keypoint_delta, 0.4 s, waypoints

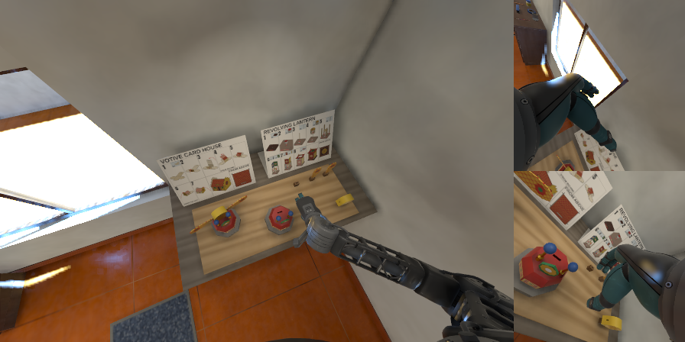R 200 710 176, 30 95 11, -31 -2 95, 67, tips 15 8 124, 24 89 125, 6 90 125, -10 40 66. L -378 148 129, 23 54 81, 95 -31 -6, 96, tips 15 12 123, 21 -106 124, 4 -106 125, -13 -107 122. Base. Head -9 63. Camera 928, 0 89 45, 100 0 0

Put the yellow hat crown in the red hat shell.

R635520548517491520524494488t500508500i500489500m500489500r500500500 L500500500 B500500500 E500500
